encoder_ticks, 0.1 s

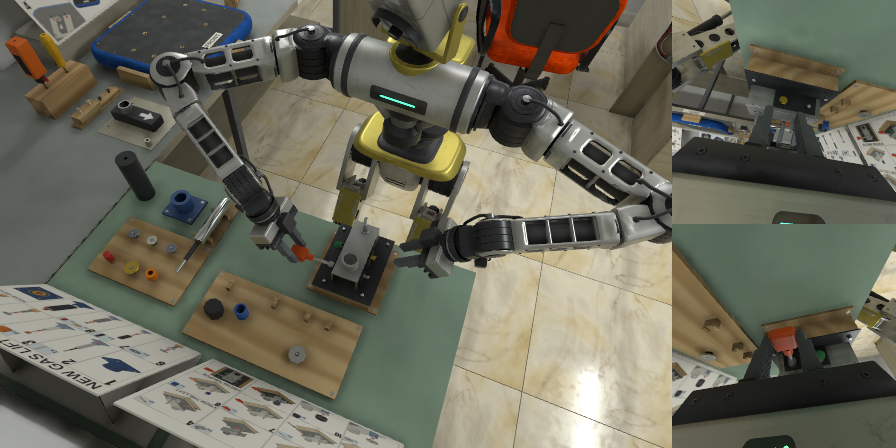R joints 85 54 -104 118 -84 51 -37, 365 -105 836, -4 48 -88, -100 -9 -1, 33. L joints 74 76 -91 138 -84 43 -33, 295 120 885, 5 -68 -74, 100 8 0, 30. Torso joints 360. Base. Camera 766 188 1665, -51 -24 -83, -45 89 1
3020,2660,865,3388,1097,2631,1622,33,2884,2908,1008,3615,1095,2539,1673,30,360,0,0,2048

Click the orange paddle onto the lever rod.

3020,2657,865,3387,1099,2633,1617,46,2884,2908,1008,3615,1095,2539,1673,30,360,0,0,2048
